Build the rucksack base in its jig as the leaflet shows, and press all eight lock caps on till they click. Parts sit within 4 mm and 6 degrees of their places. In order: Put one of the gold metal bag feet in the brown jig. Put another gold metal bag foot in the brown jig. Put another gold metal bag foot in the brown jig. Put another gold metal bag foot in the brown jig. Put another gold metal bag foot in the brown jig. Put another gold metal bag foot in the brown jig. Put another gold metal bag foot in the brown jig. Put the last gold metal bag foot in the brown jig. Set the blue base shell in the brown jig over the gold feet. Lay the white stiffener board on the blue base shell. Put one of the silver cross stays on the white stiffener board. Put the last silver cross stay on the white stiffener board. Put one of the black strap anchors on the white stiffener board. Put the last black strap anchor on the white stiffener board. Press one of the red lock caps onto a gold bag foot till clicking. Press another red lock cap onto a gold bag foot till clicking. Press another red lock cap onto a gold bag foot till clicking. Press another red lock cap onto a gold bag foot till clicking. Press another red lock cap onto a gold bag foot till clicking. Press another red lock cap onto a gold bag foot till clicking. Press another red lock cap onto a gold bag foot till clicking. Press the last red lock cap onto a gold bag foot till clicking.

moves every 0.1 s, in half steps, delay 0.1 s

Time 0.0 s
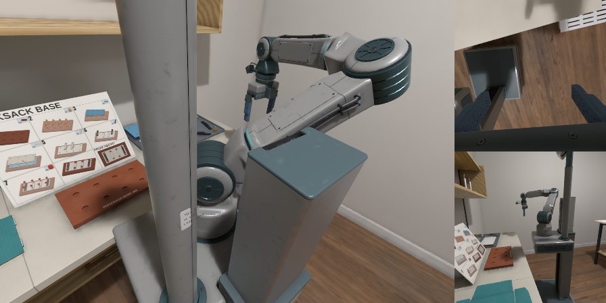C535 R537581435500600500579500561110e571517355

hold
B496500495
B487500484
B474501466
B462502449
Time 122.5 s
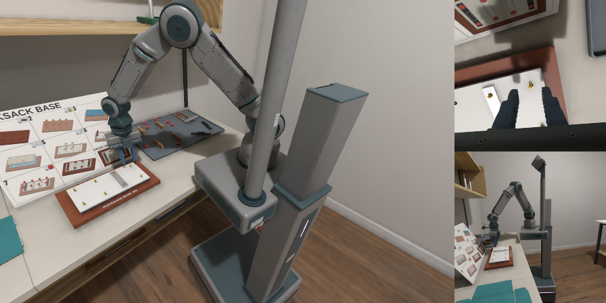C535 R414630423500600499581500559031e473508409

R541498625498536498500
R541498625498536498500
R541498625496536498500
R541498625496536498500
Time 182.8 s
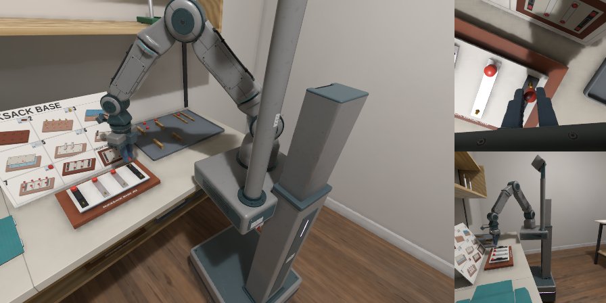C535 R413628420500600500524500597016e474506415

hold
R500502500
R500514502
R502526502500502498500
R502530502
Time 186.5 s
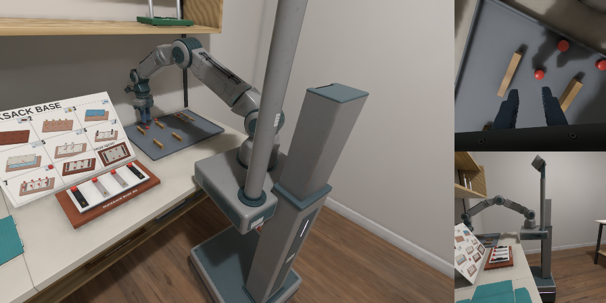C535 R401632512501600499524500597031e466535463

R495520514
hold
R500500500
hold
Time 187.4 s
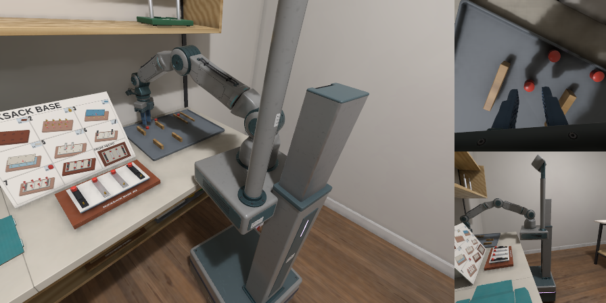C535 R400637514500600500524500597031e464542467

R500530500
R500526500
R500516500
hold
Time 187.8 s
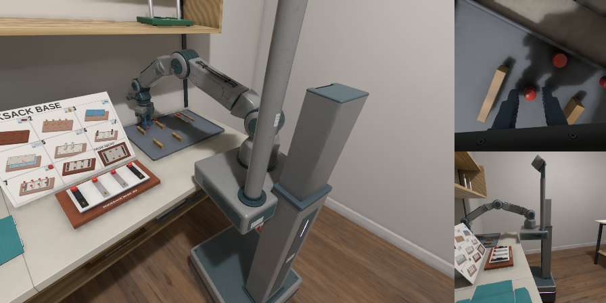C535 R400644514500600500524500597031e463546467

hold
R500498500500500500469
hold
hold
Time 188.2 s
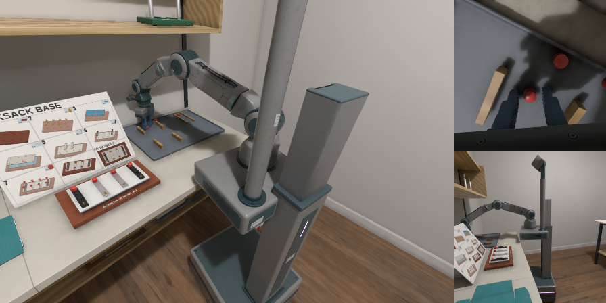C535 R400644514500600500524500597019e463546467

hold
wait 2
R502476500
R502450494
R513432467
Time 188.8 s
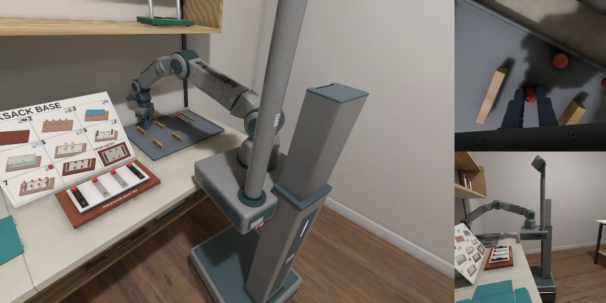C535 R400643514500600500524500597016e464545467

R523436434
R530456400
R533480380
R532492370
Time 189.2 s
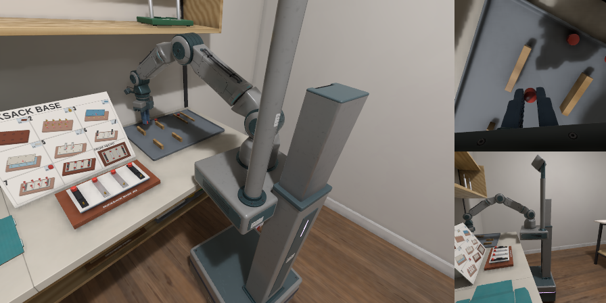C535 R404631502500600500524500597016e468528459

R528492370
R522490369
R516490367
R508490366
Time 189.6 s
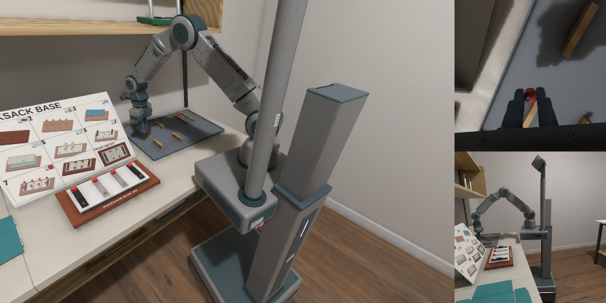C535 R410629475500600500524500597016e471515445

R502490368e504472422
R496490369e502480422
R492490367e502486426
R488490369e501492432
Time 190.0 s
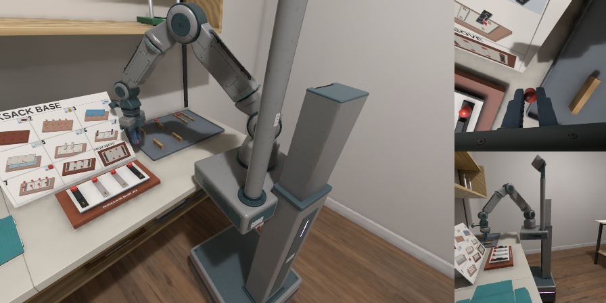C535 R410627448500600500524500597016e472509429

R484492368500500500500e499498434
R480494368
R478494370
R476494370
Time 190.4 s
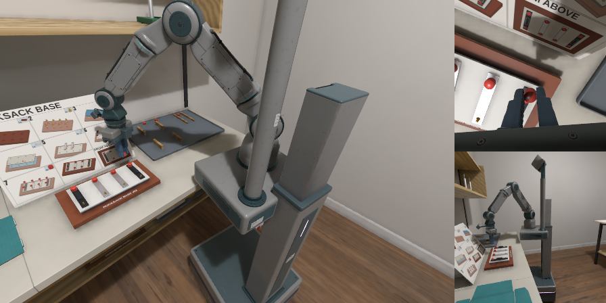C535 R406625420500600500524500597016e472508415

R474494370
R472496369
R472498373
R473500378
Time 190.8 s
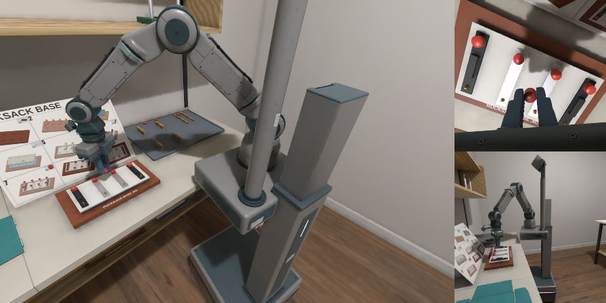C535 R401624393500600500524500597016e470512402

R474504390500502500500
R482516422
R489524457
R495518486
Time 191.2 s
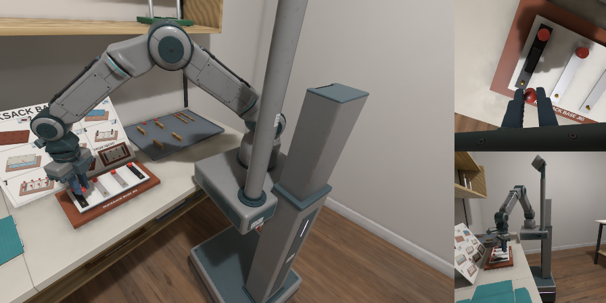C535 R395625371500600501525499597016e467520391

R498506496
hold
hold
hold
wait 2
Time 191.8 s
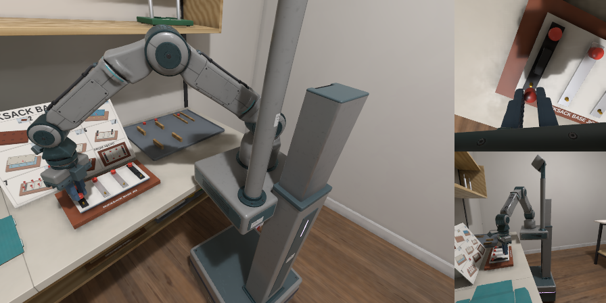C535 R395628369500600500525500597016e466522389

R502500502
hold
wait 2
R500512500
R500524500
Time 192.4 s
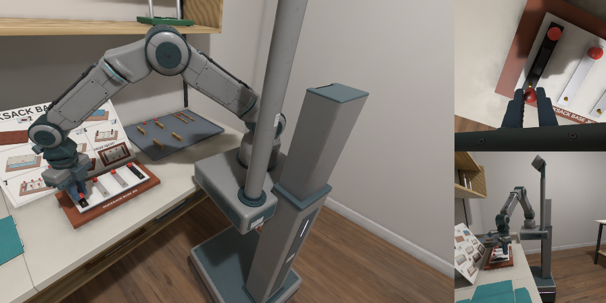C535 R395628369500600500525500597016e466521390

R500530500498498500500
R500528500
R500524502
R500524500
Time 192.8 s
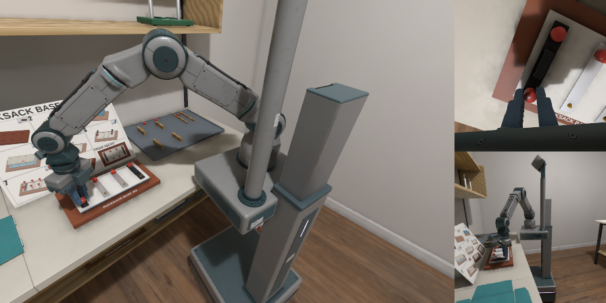C535 R395633369500600500524500597016e464524389

R500522500
R502524500
R502526500
hold
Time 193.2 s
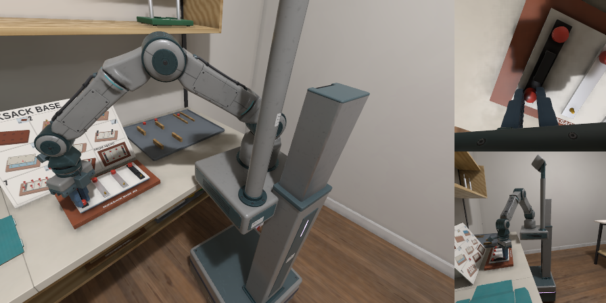C535 R395636369500600499524501597016e463525389

hold
R500512500
R500502500502500500512
R500500500
R500500502500500500500
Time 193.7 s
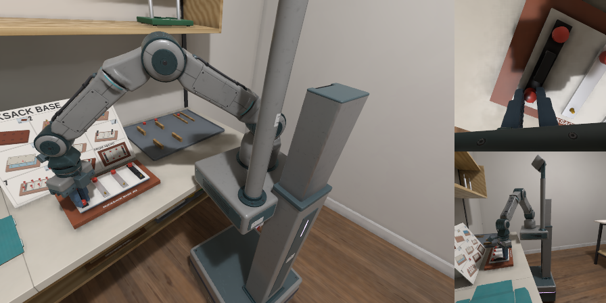C535 R395636369500600500524500597016e463525389

hold
R500496502
R503480508500502500500
R508464525
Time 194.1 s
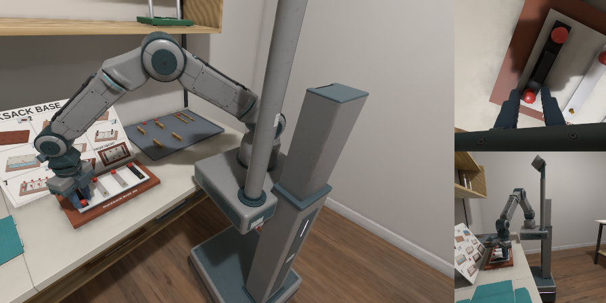C535 R395636370500600500524500597028e463525389

R517468567502506502500
R526486608502510504500
R528498631502512504500
R528500635502512504500
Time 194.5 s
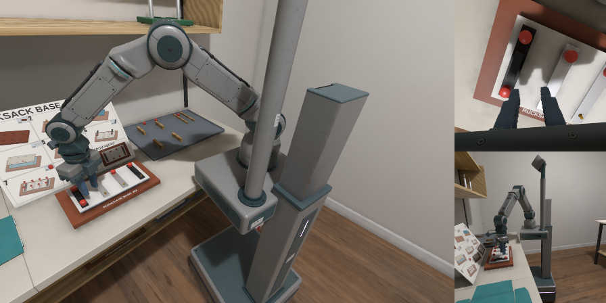C535 R398630382498600501528500596028e467518395

R528500633502512504500
R526500632502512504500
R524500634502512504500
R520500636502512504500
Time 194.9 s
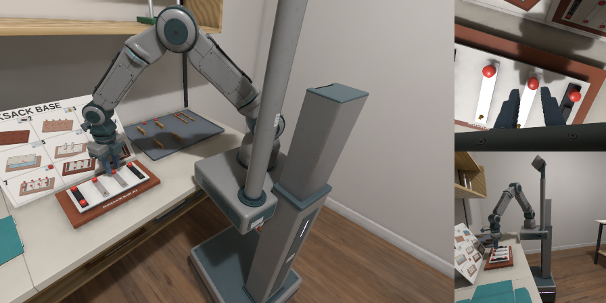C535 R404630410495600502536500593028e470511409

R518500636504512504500
R516498636504512504500e506494557
R514498635502512504500e504500558
R510500637502512504500e503504564
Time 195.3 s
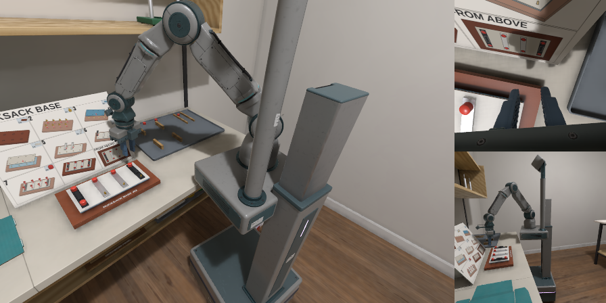C535 R408630438492600504544500590028e472508421

R507500639504512504500
R504500637504512504503
R502500637504512504500
R500500636502512504500
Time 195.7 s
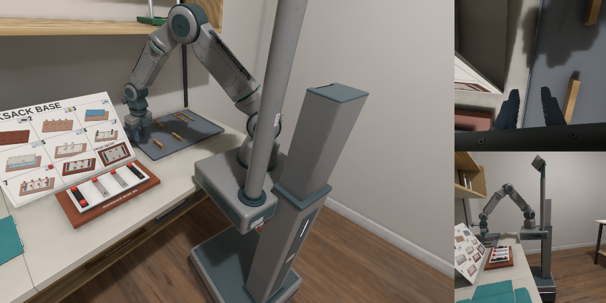C535 R410630466490599506551500586031e472510435

R496498636502512504500
R493498638504512504500
R491500638504512504500
R490500636504512504500
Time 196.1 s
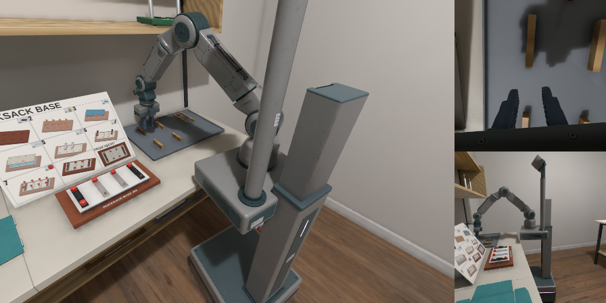C535 R410630494488599509559500581031e472516450

R488500635504512504500
R486500635504512504500
R486502627504512504500
R487506611504510502500
